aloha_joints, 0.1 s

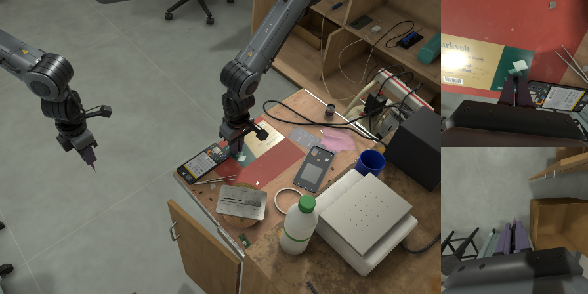R joints 106 39 -125 105 -63 6 -144, 471 -234 864, 0 0 -100, 88 47 0, 11. L joints 90 30 -121 93 -58 -2 -2, 481 183 765, 0 -1 -100, 42 -91 1, 10. Torso joints 374. Camera 1137 -33 1696, -58 15 -80, 26 97 -1
[1.570, 0.516, -2.119, 1.625, -1.012, -0.028, -0.034, 0.10, 1.848, 0.676, -2.185, 1.838, -1.092, 0.097, -2.517, 0.12, 0.374]

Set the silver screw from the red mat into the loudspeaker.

[1.570, 0.515, -2.118, 1.623, -1.012, -0.028, -0.034, 0.06, 1.849, 0.676, -2.185, 1.838, -1.092, 0.097, -2.517, 0.00, 0.374]
